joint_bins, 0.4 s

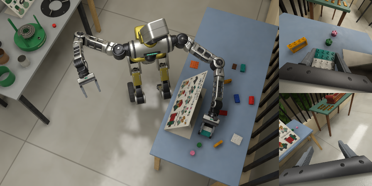R joints 84 124 -58 123 -60 56 -13, 333 -436 309, 79 22 -57, 26 -97 0, 82. L joints 71 50 -83 69 -73 28 -31, 662 270 55, 68 -45 -58, -55 -84 0, 62. Torso joints 284. Base. Camera 1132 -199 1914, -42 3 -91, 18 98 -4

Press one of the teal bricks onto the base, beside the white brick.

128 128 128 128 128 128 128 191 128 128 128 128 128 128 128 195 128 128 128 128
